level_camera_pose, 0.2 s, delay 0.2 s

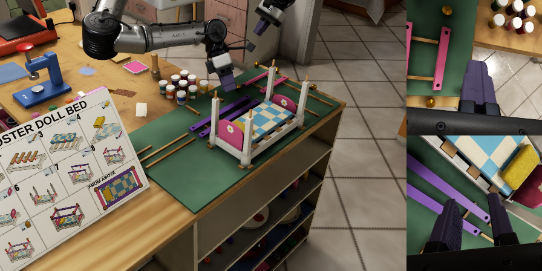R 85 654 1065, 33 89 -33, 10 -38 -92, 33. L 210 616 1389, -54 79 -28, -67 -21 71, 0. Base. Camera 817, 0 63 78, 100 -1 0
R521663516533589467510462408033 L552654597446579472433479571000 B500500500

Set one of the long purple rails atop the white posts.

R524669520520596481538474411033
